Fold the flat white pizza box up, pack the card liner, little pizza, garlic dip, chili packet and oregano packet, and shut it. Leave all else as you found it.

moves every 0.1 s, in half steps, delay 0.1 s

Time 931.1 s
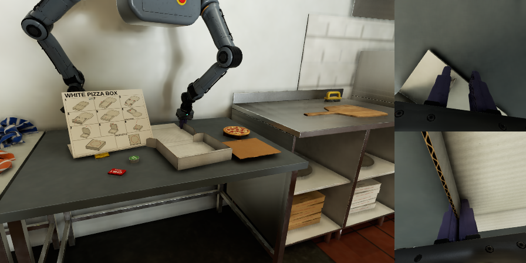C518 R477611612480592533413499451007e537503544 L352604542511595471545521587032e332475524

L507502492503530483500e502502501
L508502491503530483500e503506495
L509502489502530480500e504506498
L508502491502530480500
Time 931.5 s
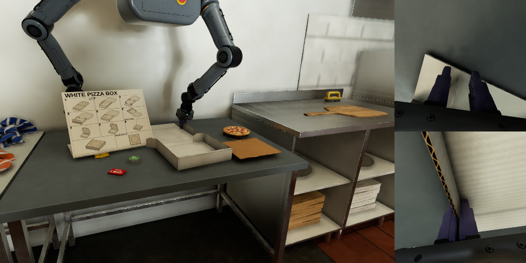C518 R477611612480592533413499451007e537503544 L354605540518593469567512574032e332476524

L507500492501530482500
L511502490503528483500
L521506473502518489500
L531510456
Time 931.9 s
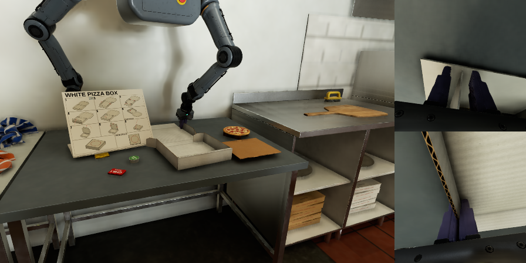C518 R477611612480592533413499451007e537503544 L356605538523591467582500558032e333476526

L531510456
L524506463
L514502480e498506480
L505502491
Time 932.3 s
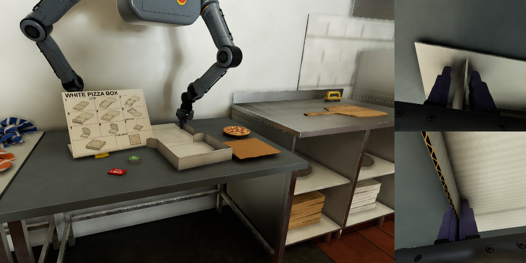C518 R477611612480592533413499451007e537503544 L361607530523591466582500557032e332477522

hold
L499500497
hold
hold
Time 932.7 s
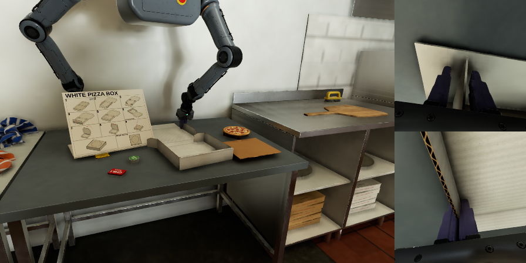C518 R477611612480592533413499451007e537503544 L362607530523591466582500557032e332478520

hold
hold
hold
hold
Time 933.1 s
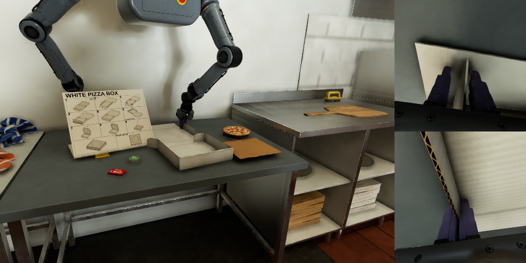C518 R477611612480592533413499451007e537503544 L362607530523591466582500557032e332478520

R505518496 L505502503500502500468
R505516496 L510502506
R505514496 L507502504502502501500
L503500499
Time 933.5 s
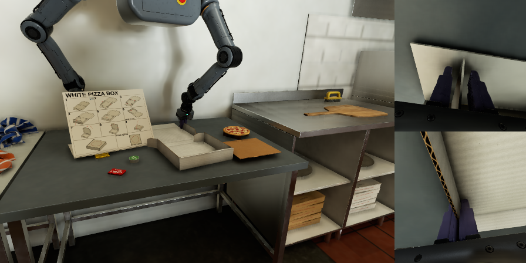C518 R477611612480592533413499451007e537503544 L363607531523591466583500556021e333478521

hold
L498500499
R503514495 L493500503501502498500
R501514494 L487500506500504500500
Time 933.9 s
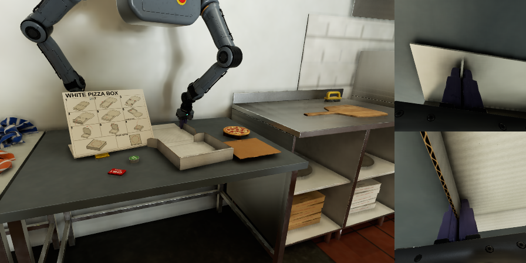C518 R477611612480592533413499451007e537503544 L363607531522591466583500556008e333478521

R495514492 L479498508500506500500e501502503
R492514490 L471496510500508500500e501504498
R486514489 L462498513500508500500
R486514489 L461498514500510500500
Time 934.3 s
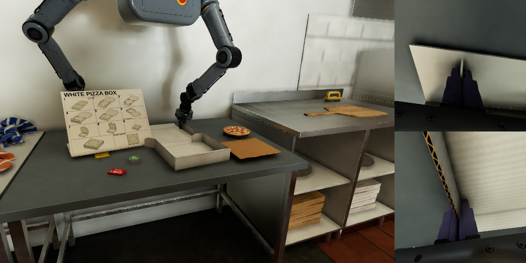C518 R475611611481592533412499452007e536504543 L359607533521591465586500551007e333479522

R489514491 L465498516502510501500
R490514489 L467498513501508503500
R493514491 L473500510501506503500
R495514492 L477500507500506500500
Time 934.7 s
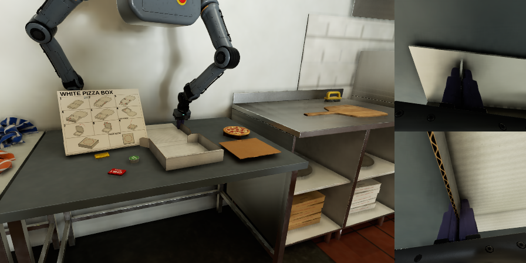C518 R473611610482592534411499454007e533504542 L353607537519591464589500546007e334479526

R500514493 L486498503500504500500
L491498499
hold
hold
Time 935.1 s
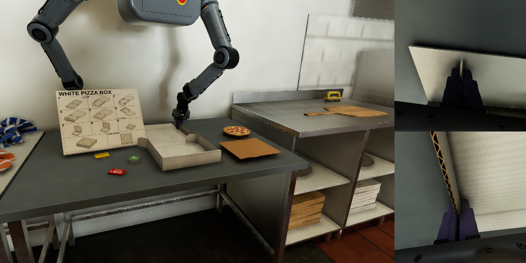C518 R472611610481592534411499454007e533504542 L352607538519591463590500544007e335479527

hold
hold
hold
L497498498
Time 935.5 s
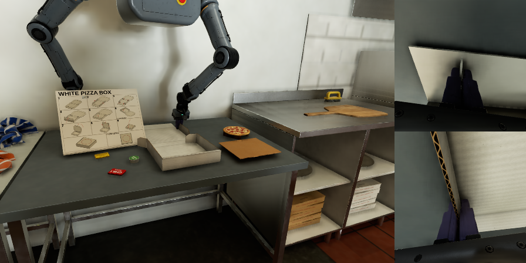C518 R471611610481592534411499454007e533504542 L351607538518591463590500544007e335479527

hold
hold
hold
hold
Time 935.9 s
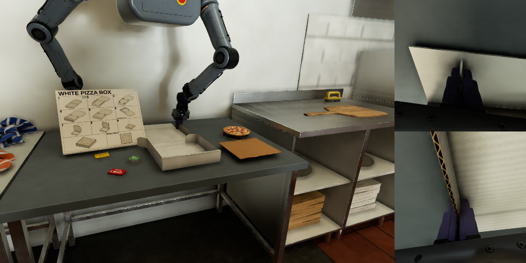C518 R471611610481592533411499454007e533504542 L351607538518591463590500544007e335479527

hold
hold
hold
hold
hold
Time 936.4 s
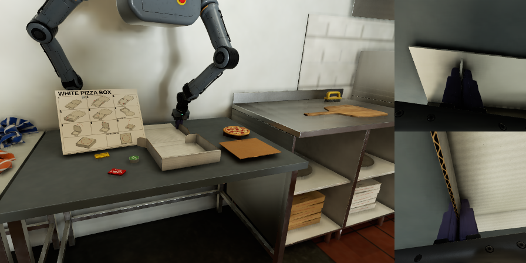C518 R471611610481592533411499454007e533504542 L351607538518591463590500544007e335479527

hold
hold
hold
hold
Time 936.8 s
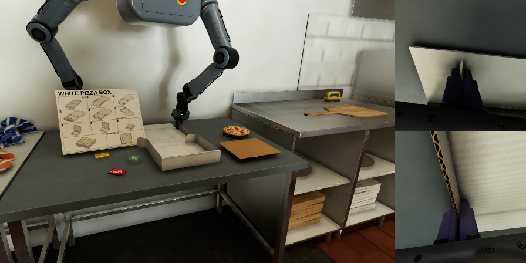C518 R471611610481592533411499454007e533504542 L351607538518591463590500544007e335479527

hold
hold
hold
hold
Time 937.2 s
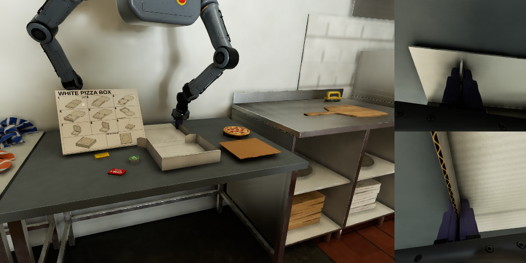C518 R471611610481592533412498453007e533504542 L351607538518591463590500544007e335479527

hold
hold
hold
hold
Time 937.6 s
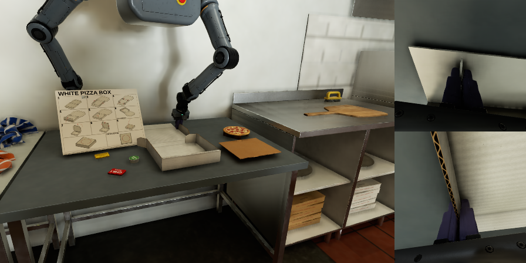C518 R471611610481592533412499453007e533504542 L351607538518591463590500544007e335479527

hold
hold
hold
hold
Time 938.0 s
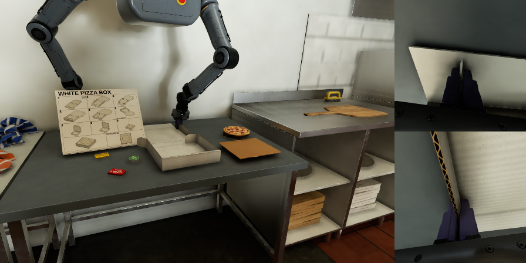C518 R471611610481592533412498453007e533504542 L351607538518591463590500544007e335479527

hold
hold
hold
hold
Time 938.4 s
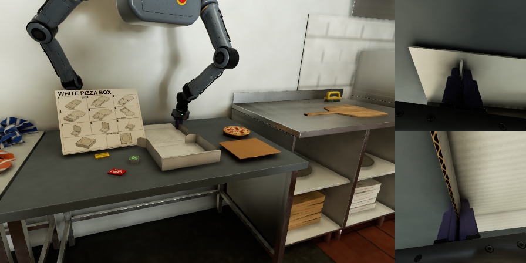C518 R471611610481592533412498453007e533504542 L351607538519591463590499544007e335479527

hold
R510506499502502497525 L500500500
R508498498502506497500 L502500501
R505486499504504498500 L503498499499502502500
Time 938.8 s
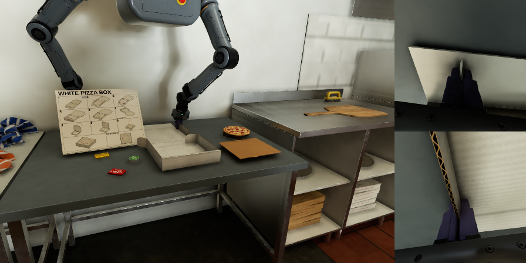C518 R471611609482592534411499455007e532504542 L351607538518591463590500544007e335479527

R504468498
R505438491
R511420481498498499500
R524436452493498496500
